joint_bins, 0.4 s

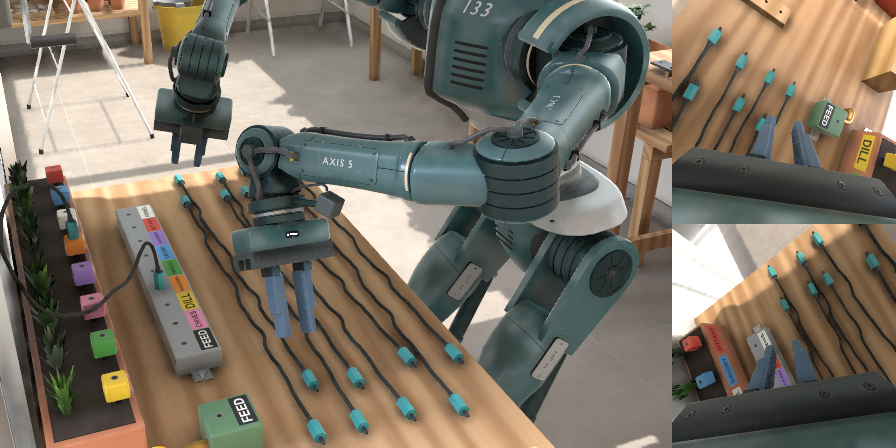R joints 103 17 -112 84 89 -97 -8, 508 -146 137, 6 -46 -88, -95 26 -20, 24. L joints 84 44 -92 96 65 -107 -24, 489 311 99, 3 50 -87, 96 23 17, 24. Torso joints 360. Base. Camera 767 1131 688, -33 -82 -46, -93 37 0

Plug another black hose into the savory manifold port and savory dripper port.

112 119 103 123 113 120 98 55 135 114 89 110 119 131 100 55 128 128 128 128
